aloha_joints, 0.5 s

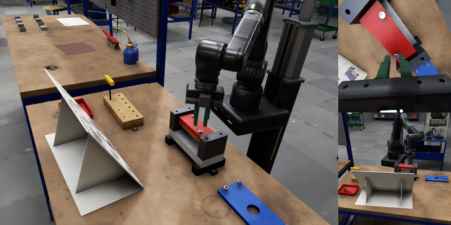R joints -43 34 76 0 69 160, 488 307 163, 0 0 -100, -89 45 0, 20. Torso joints 457. Base. Camera 881 934 624, -35 -78 -51, -93 37 6
[-0.745, 0.600, 1.329, 0.000, 1.210, 2.785, 0.18, 0.457, 0.000, 0.000, 0.000]

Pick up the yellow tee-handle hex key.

[-0.545, 0.566, 1.338, 0.002, 1.237, 2.084, 0.90, 0.457, 0.000, 0.000, 0.000]
